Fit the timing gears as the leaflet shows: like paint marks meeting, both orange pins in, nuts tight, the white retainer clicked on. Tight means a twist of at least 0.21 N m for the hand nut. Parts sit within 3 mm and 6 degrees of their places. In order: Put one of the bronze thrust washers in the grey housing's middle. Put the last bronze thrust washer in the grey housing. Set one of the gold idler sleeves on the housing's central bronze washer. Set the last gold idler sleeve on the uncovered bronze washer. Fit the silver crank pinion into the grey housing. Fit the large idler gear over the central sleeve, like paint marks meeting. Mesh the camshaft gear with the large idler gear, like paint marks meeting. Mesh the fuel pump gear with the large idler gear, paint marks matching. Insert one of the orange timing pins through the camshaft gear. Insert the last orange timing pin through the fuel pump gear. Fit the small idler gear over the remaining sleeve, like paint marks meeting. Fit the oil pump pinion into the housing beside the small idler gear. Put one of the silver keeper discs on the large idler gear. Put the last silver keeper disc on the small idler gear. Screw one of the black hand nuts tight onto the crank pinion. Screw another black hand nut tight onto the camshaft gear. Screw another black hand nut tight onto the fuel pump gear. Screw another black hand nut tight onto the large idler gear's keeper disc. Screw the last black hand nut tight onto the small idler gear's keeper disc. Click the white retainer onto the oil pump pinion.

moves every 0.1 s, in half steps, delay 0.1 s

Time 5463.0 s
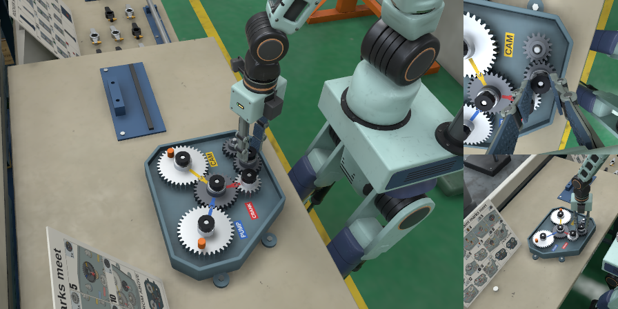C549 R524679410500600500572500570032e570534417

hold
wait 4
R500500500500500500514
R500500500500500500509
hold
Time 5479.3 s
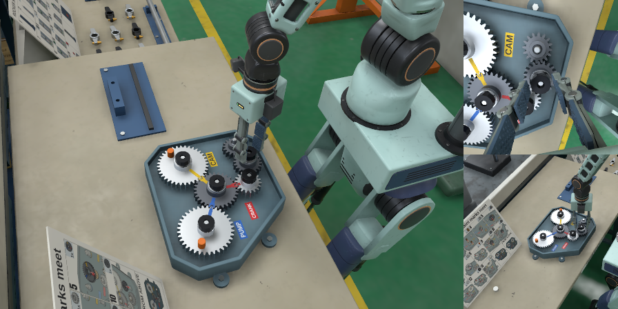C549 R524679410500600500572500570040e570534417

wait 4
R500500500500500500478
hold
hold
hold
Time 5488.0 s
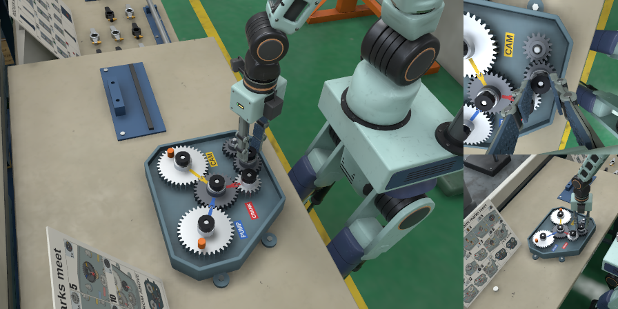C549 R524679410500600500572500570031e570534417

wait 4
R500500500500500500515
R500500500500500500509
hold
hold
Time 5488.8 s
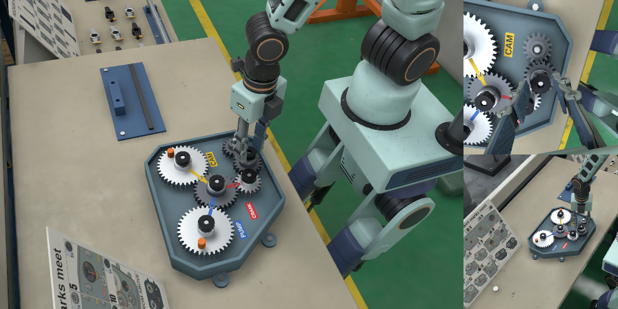C549 R524679410500600500572500570040e570534417

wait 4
R500500500500500500478
hold
hold
hold
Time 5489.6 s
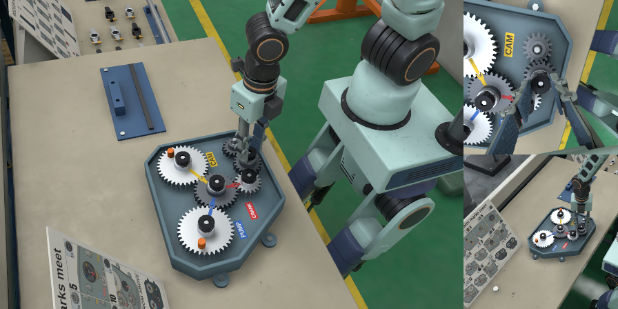C549 R524679410500600500572500570032e570534417

hold
hold
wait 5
R500500500500500500515
R500500500500500500509
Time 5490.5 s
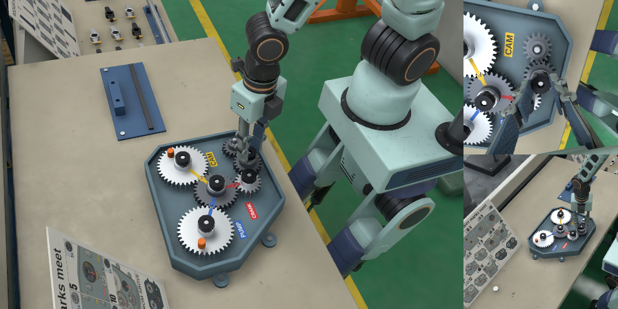C549 R524679410500600500572500570031e570534417

hold
hold
hold
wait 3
R500500500500500500478
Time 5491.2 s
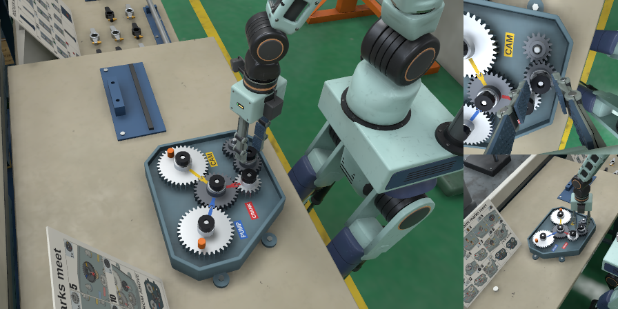C549 R524679410500600500572500570041e570534417

hold
hold
hold
hold
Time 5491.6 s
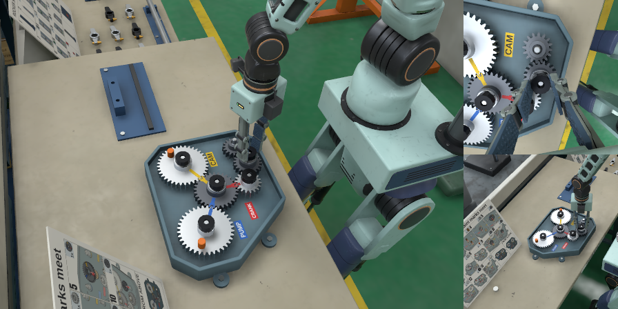C549 R524679410500600500572500570032e570534417

hold
hold
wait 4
R500500500500500500514
R500500500500500500509
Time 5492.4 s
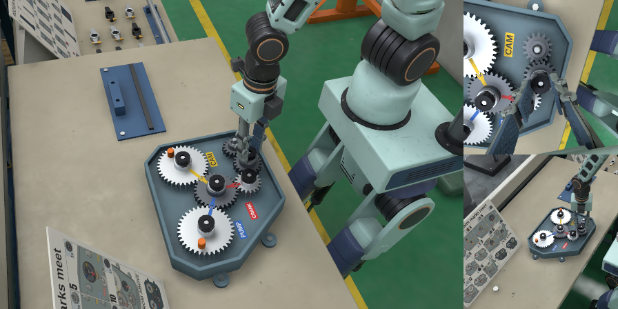C549 R524679410500600500572500570031e570534417

hold
hold
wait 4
R500500500500500500478
hold
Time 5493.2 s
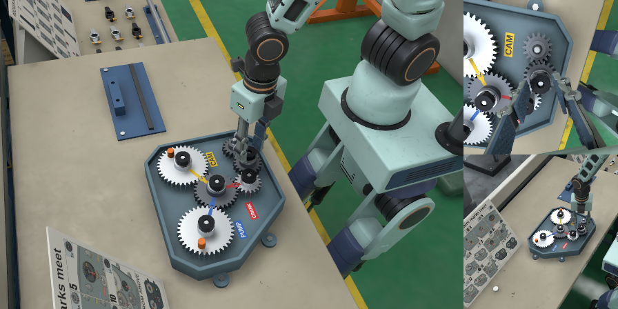C549 R524679410500600500572500570041e570534417

hold
hold
hold
hold
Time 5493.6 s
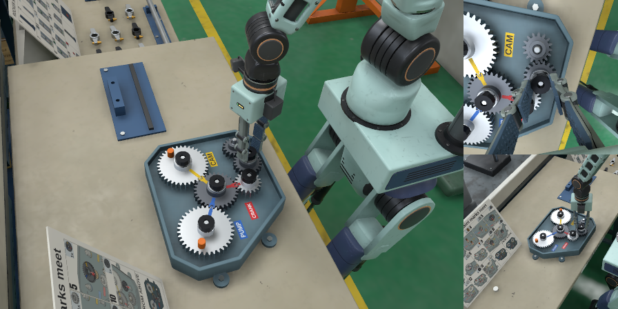C549 R524679410500600500572500570032e570534417

hold
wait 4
R500500500500500500515
R500500500500500500509
hold
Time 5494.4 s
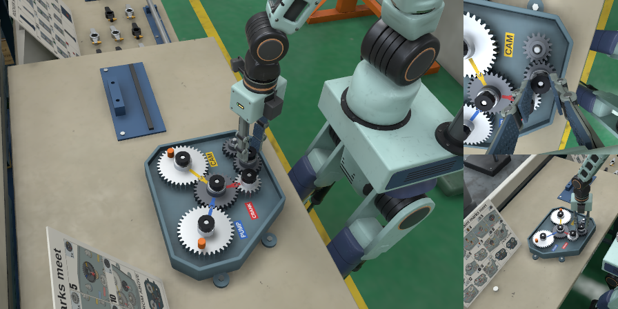C549 R524679410500600500572500570033e570534417

hold
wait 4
R500500500500500500478
hold
hold
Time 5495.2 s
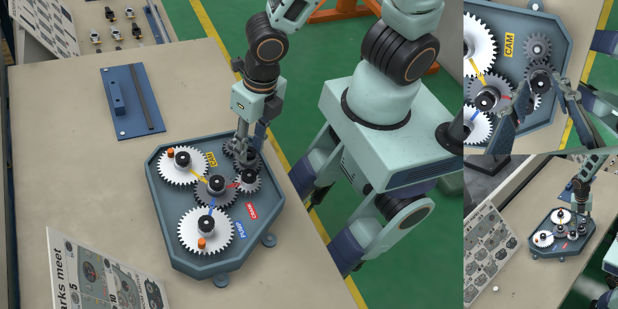C549 R524679410500600500572500570038e570534417

hold
hold
hold
hold
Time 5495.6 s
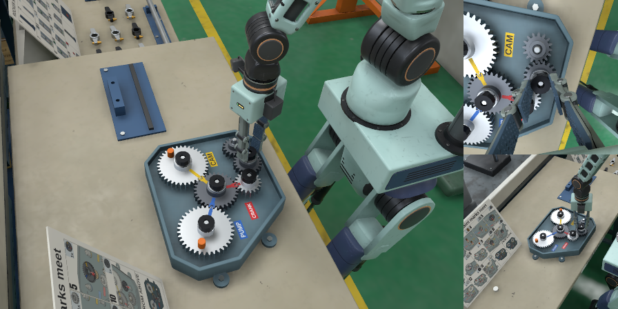C549 R524679410500600500572500570031e570534417

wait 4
R500500500500500500514
R500500500500500500509
hold
hold
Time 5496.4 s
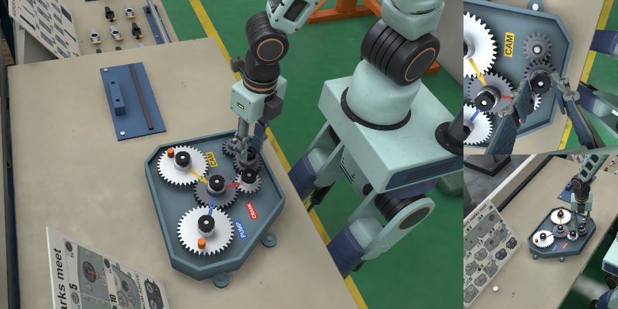C549 R524679410500600500572500570041e570534417

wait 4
R500500500500500500478
hold
hold
hold
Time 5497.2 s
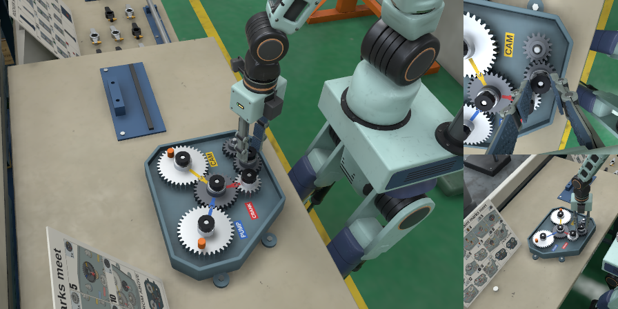C549 R524679410500600500572500570032e570534417

hold
hold
hold
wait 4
R500500500500500500514
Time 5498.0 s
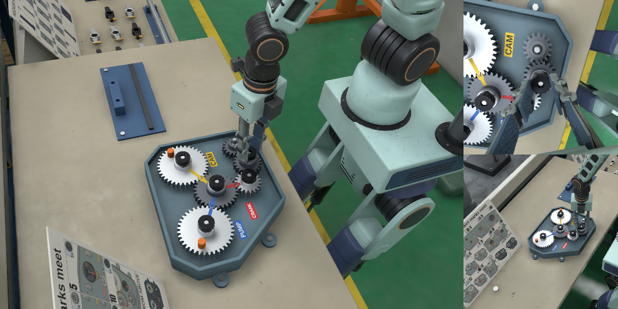C549 R524679410500600500572500570031e570534417

R500500500500500500509
hold
hold
hold
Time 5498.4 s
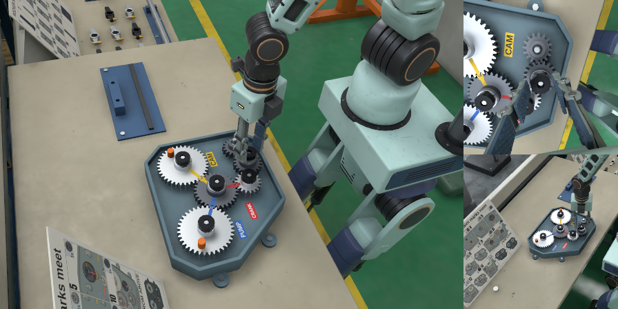C549 R524679410500600500572500570041e570534417

hold
hold
hold
R500500500500500500478
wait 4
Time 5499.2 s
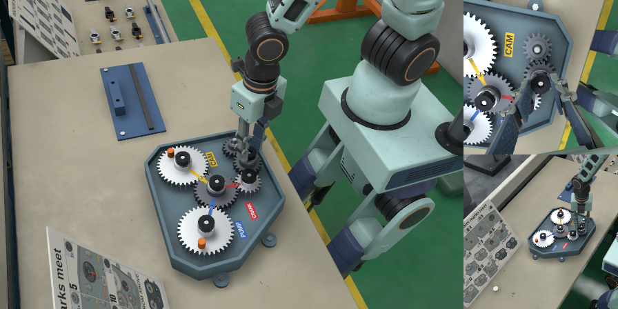C549 R524679410500600500572500570032e570534417

hold
hold
hold
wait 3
R500500500500500500515
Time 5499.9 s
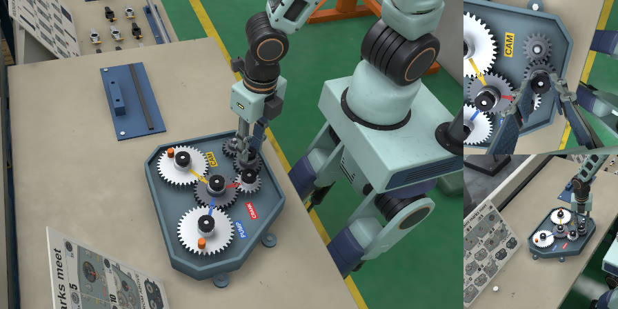C549 R524679410500600500572500570031e570534417

R500500500500500500509
hold
hold
hold
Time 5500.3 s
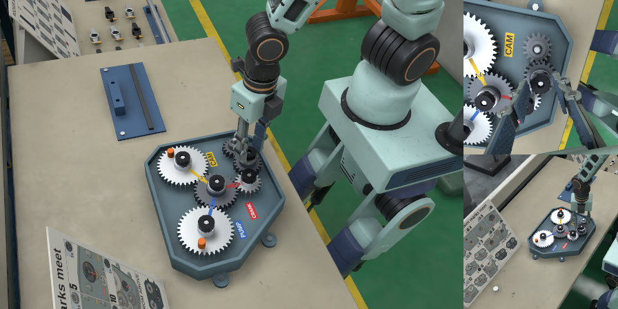C549 R524679410500600500572500570040e570534417

hold
hold
hold
R500500500500500500478
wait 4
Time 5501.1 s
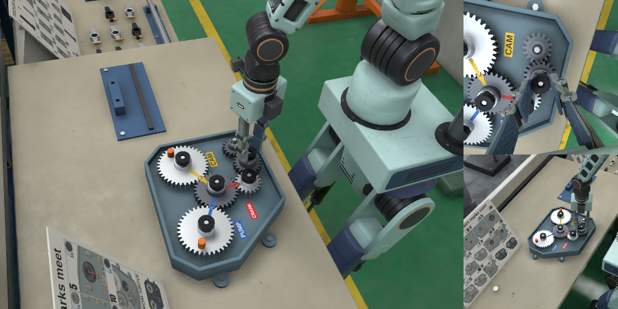C549 R524679410500600500572500570032e570534417

hold
hold
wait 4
R500500500500500500515
R500500500500500500509
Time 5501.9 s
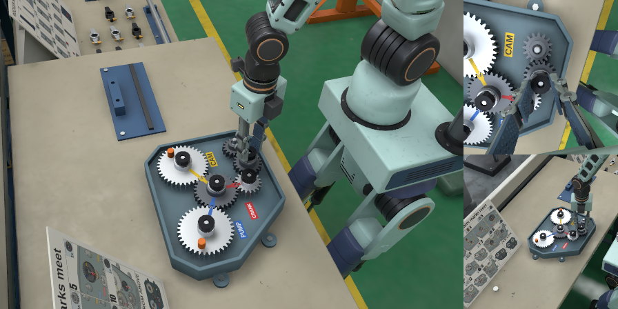C549 R524679410500600500572500570031e570534417

hold
hold
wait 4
R500500500500500500478
hold
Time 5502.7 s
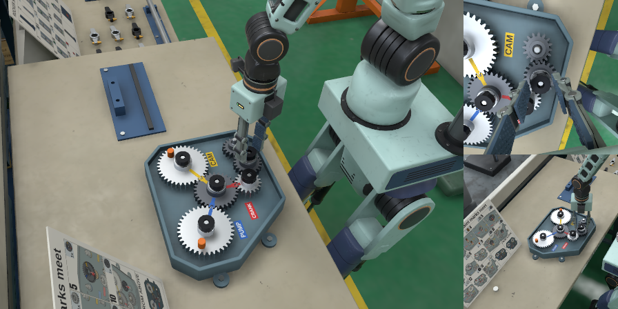C549 R524679410500600500572500570041e570534417

hold
hold
hold
hold
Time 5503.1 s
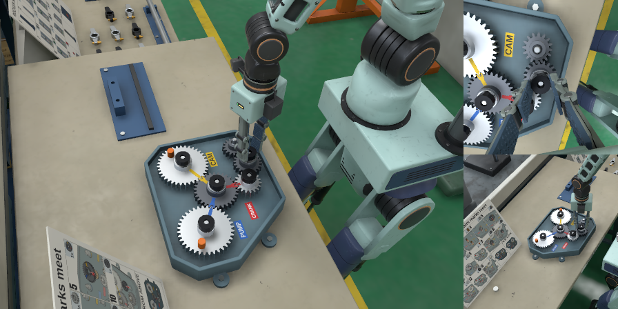C549 R524679410500600500572500570032e570534417

hold
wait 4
R500500500500500500515
R500500500500500500509
hold
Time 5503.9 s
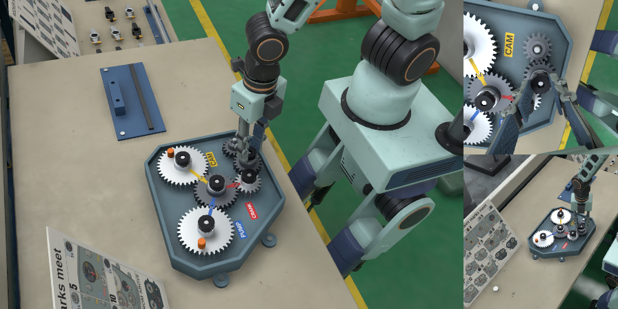C549 R524679410500600500572500570032e570534417

hold
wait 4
R500500500500500500478
hold
hold
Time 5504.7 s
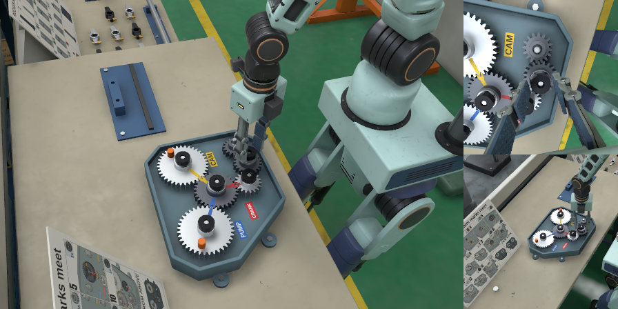C549 R524679410500600500572500570037e570534417

hold
hold
hold
hold
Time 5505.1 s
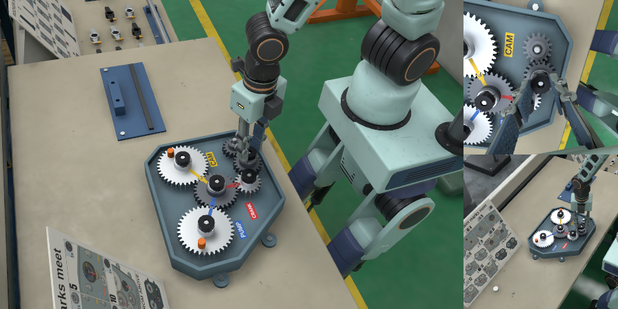C549 R524679410500600500572500570031e570534417

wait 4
R500500500500500500514
R500500500500500500509
hold
hold
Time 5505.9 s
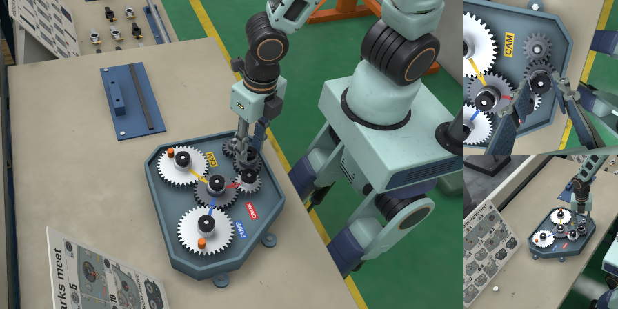C549 R524679410500600500572500570041e570534417

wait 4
R500500500500500500478
hold
hold
hold
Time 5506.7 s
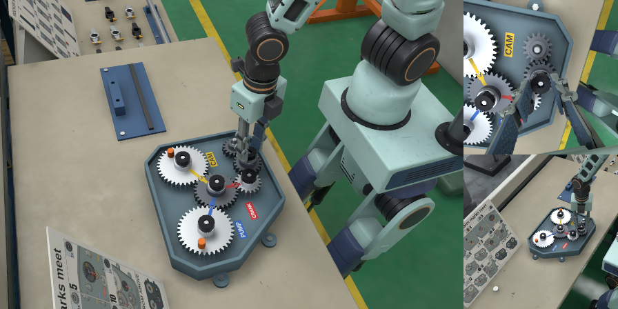C549 R524679410500600500572500570032e570534417

hold
hold
hold
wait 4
R500500500500500500515
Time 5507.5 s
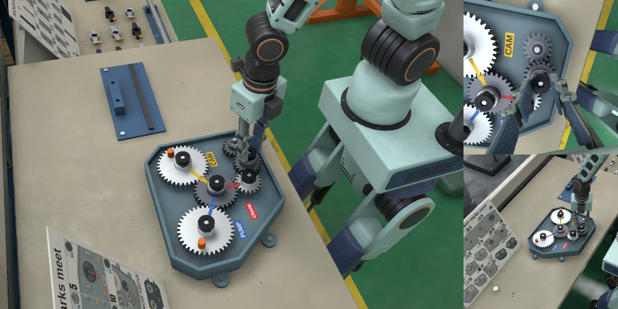C549 R524679410500600500572500570031e570534417

R500500500500500500509
hold
hold
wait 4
R500500500500500500478
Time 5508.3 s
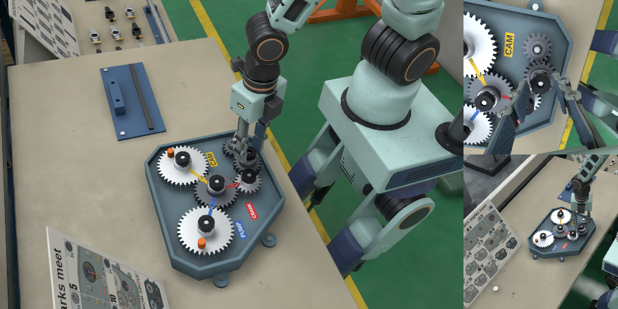C549 R524679410500600500572500570041e570534417

hold
hold
hold
hold
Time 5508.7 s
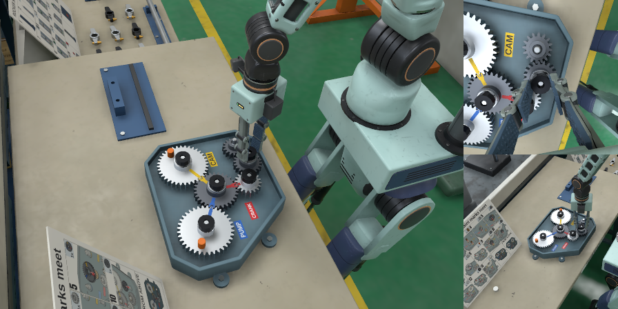C549 R524679410500600500572500570032e570534417

hold
hold
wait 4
R500500500500500500515
R500500500500500500509
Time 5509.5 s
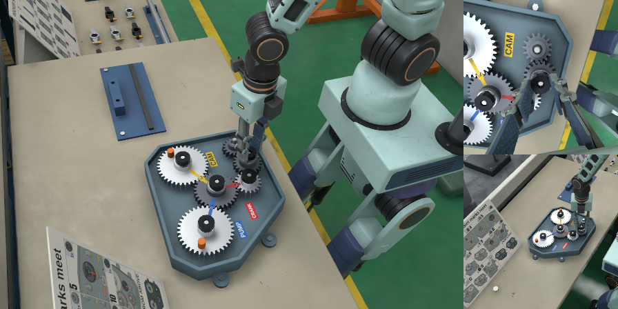C549 R524679410500600500572500570032e570534417

hold
hold
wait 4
R500500500500500500478
hold
